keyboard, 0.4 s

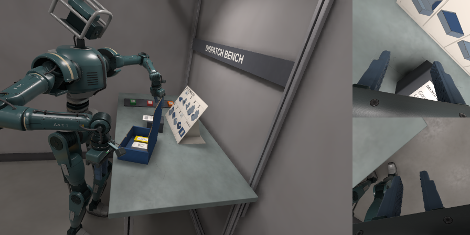R -208 516 554, -2 100 -1, -21 -1 -98, 26. L -53 494 1298, 23 94 24, 71 1 -71, 61. Base. Camera 648, 6 41 91, 99 -14 0

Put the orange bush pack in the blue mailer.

L> d28 w93 q16
